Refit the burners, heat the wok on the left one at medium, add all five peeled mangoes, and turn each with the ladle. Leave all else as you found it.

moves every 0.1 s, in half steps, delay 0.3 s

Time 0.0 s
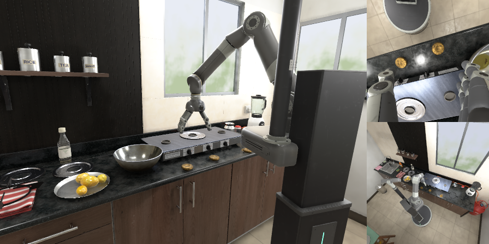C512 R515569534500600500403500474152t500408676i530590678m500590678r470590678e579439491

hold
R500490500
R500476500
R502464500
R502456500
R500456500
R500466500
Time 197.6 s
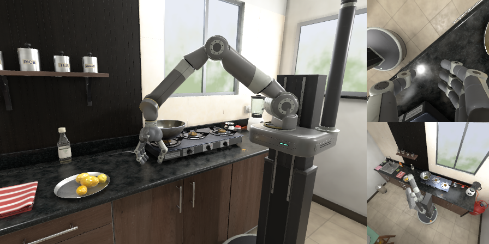C512 R456598484500600500401500515058t500458676i530539678m500540678r470539678e531465479

B508500501
B508500499
B518500497
B530500496
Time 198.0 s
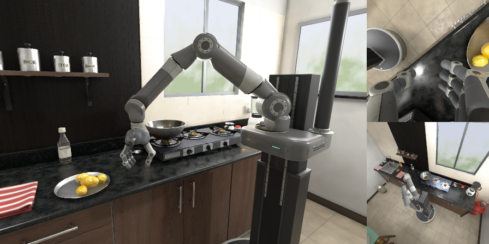C512 R444598474500600500401500514058t500458676i530539678m500540678r470539678e519465470

B541500496
B550500496
B556500495
B560500494
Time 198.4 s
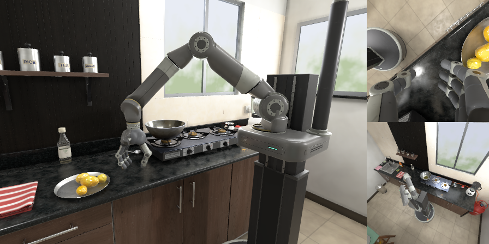C512 R438598470500600500401500514058t500458676i530539678m500540678r470539678e513465466

B563500493
B562500493
B558500494
B552500495
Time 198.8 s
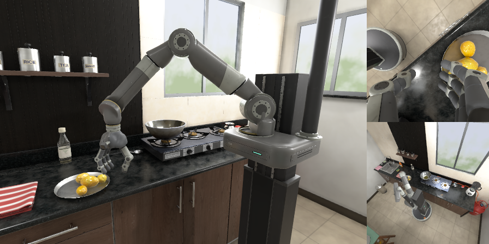C512 R418598458500600500401500516058t500458676i530539678m500540678r470539678e493465453

B544500495
B534500496
B522500498
B510500499
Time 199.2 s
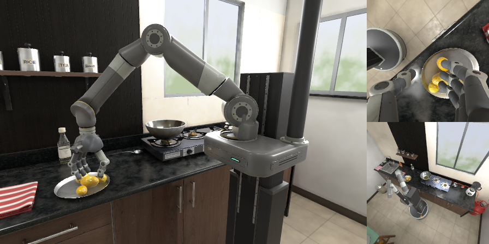C512 R397598446500600500402500517058t500458676i530539678m500540678r470539678e472465439

hold
hold
hold
hold
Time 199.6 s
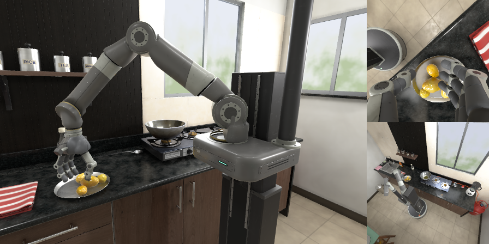C512 R388598441500600500402500518058t500458676i530539678m500540678r470539678e463465434

R489500522
R479498545
R468500571
R458500589
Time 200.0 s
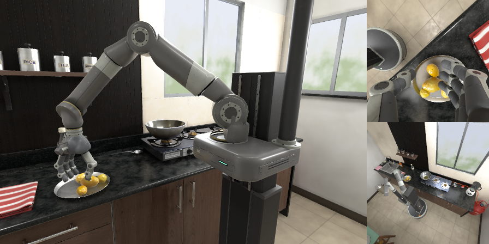C512 R388598441500600500402500518058t500458676i530539678m500540678r470539678e463465434

R455500595
R458500589
R468500569
R479498547
